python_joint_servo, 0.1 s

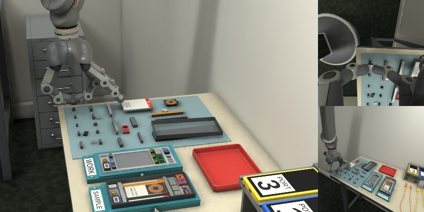R joints 9 53 6 128 57 -7 -48, 432 -20 28, 4 -1 -100, 98 -19 4, 6, tips 0 -17 158, 30 118 162, 0 12 160, -30 118 162. Torso joints 913. Base. Camera 130 -1182 590, 38 81 -44, 91 -42 1
arm.servo_j([0.153, 0.929, 0.104, 2.241, 0.991, -0.126, -0.830])
arm.gripper.move(0.006)
arm.move_thumb(0.000, -0.017, 0.158)
arm.move_index(0.030, 0.118, 0.162)
arm.move_middle(0.000, 0.012, 0.160)
arm.move_ring(-0.030, 0.118, 0.162)
torso.move(0.913)
base.move(0.000, 0.000, 0.000)

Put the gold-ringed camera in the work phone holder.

arm.servo_j([0.113, 0.880, 0.006, 2.233, 0.966, -0.014, -0.880])
arm.gripper.move(0.004)
arm.move_thumb(0.000, -0.016, 0.157)
arm.move_index(0.030, 0.116, 0.164)
arm.move_middle(0.000, 0.011, 0.159)
arm.move_ring(-0.030, 0.116, 0.164)
